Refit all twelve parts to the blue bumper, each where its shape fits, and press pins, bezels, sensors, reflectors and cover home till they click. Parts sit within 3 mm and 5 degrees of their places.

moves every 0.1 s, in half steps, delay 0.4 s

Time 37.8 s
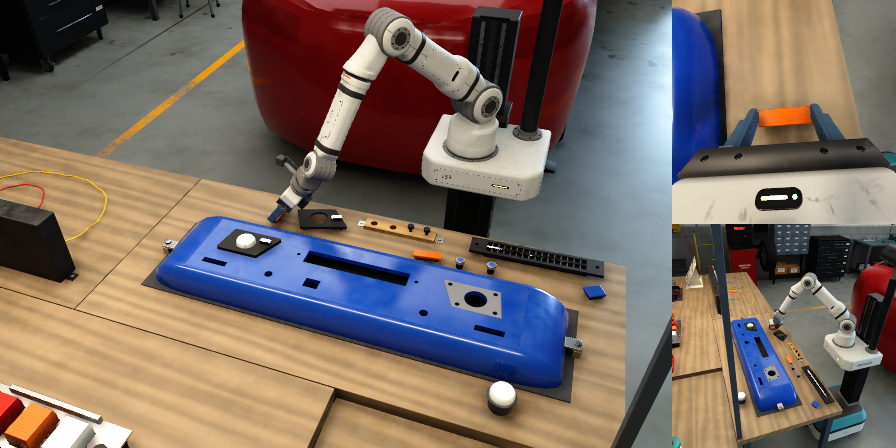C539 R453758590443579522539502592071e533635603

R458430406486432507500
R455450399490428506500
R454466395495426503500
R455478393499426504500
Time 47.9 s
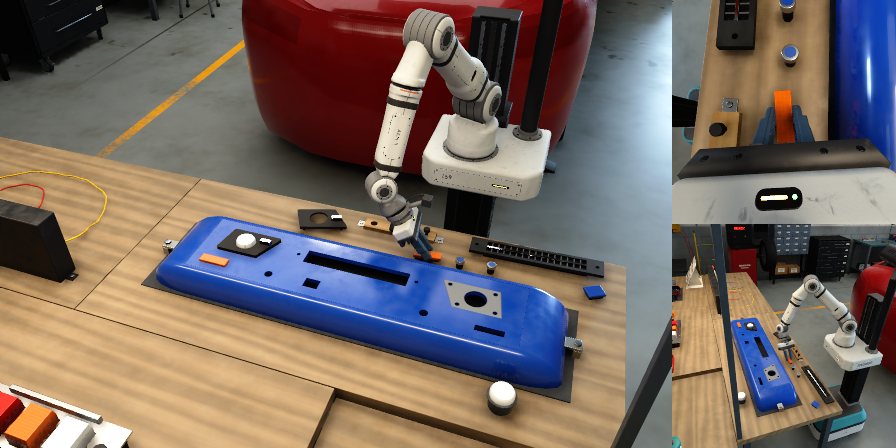C539 R556762543554583486476499403023e553632584

R518420428
R523432407500504498500
R524446395
R523458388500504500500
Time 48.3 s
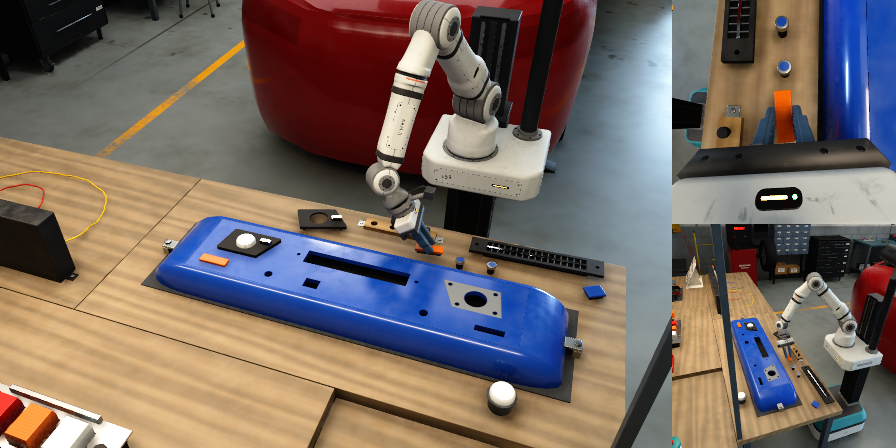C539 R557751538553583485474499403023e559626588

R526468387
R528476387498504500500
R526484385498506500500
R525490383498508500500
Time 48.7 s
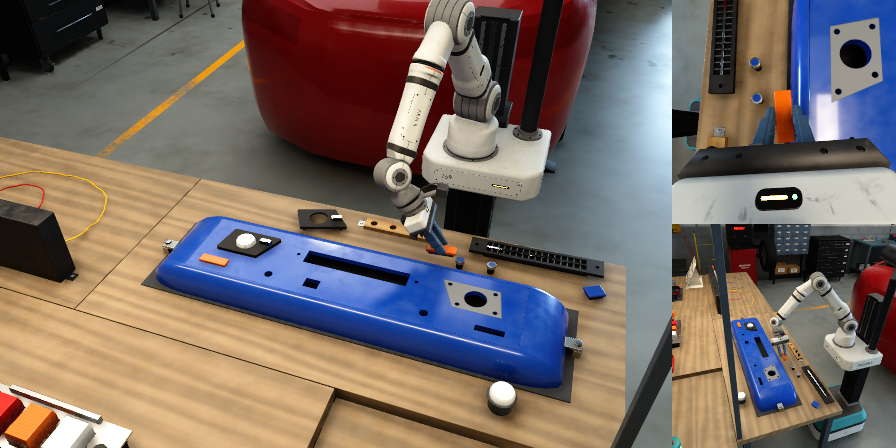C539 R562739518553583484473500404023e565626584

R527498381498508500500
R526508385498508500500
R524516395500508500500
R517520416
